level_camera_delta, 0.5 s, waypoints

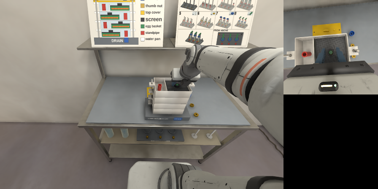R 189 336 443, 0 86 50, 100 1 -1, 35. Base. Head 1 43. Camera 572, 0 68 73, 100 0 0

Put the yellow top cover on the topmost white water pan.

R499463500499500500503 B500500500
